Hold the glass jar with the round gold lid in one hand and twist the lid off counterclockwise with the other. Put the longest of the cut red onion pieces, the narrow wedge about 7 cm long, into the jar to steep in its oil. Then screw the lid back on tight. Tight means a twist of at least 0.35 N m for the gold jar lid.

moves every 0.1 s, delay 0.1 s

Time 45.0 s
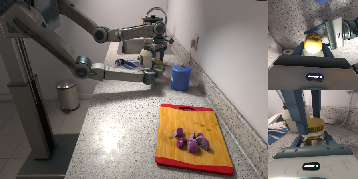C528 R539618539535514593594500465073e432591475 L537608533500600500427500432063e448566550

L498501500
L498501500
L498501500
L498501500
L498501500
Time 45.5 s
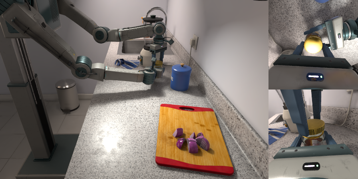C528 R539618539535514593594500465073e432591475 L537609533500600500427500432063e448566550

L499501500
L499501500
L499501500
L498502501
hold
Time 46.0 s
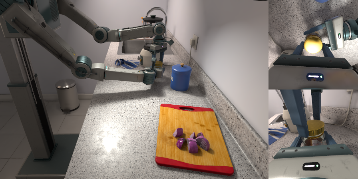C528 R539618539535514593594500465073e432591475 L537609533500600500427500432063e448566550

hold
L498501500
hold
hold
L499499500
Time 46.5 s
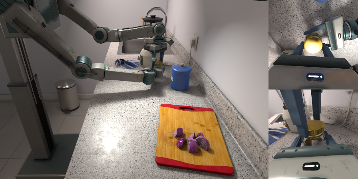C528 R539618539535514593594500465073e432591475 L537609533500600500427500432063e448567550

hold
hold
hold
hold
hold
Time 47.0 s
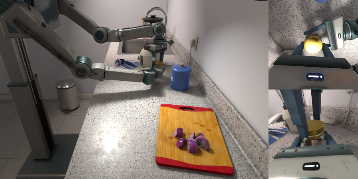C528 R539618539535514593594501465073e432591475 L537609533500600500427500432063e448566550

L498499501500510500500
L498499501500523500500
L498500501500539500500
L498500500500550500500
L499500500500556500500
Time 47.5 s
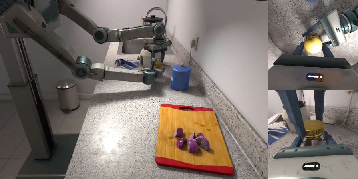C528 R539618539535514593593500464073e431591475 L537609533500600500411500455063e448567550

L499500500500559500500
L499500500500560500500
L499500500500560500500
L499500500500560500500
L499500500500560500500
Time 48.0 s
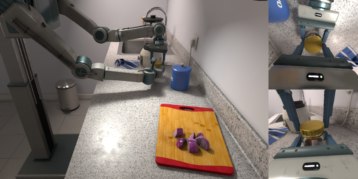C528 R539618539535514593593500464073e432591475 L537610533500600500407500538063e448567550

L498500500500560500500
L498499501500560499500
L498499501500560499500
L499500500501560500500
L499500500501560500500
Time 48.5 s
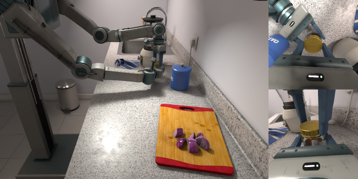C528 R539618539535514593593500465073e431591475 L537610533500600500470500595063e448567550

L499500500501560500500
L499499501500560499500
L499499501500560499500
L499499501500560499500
L499500500501560499500
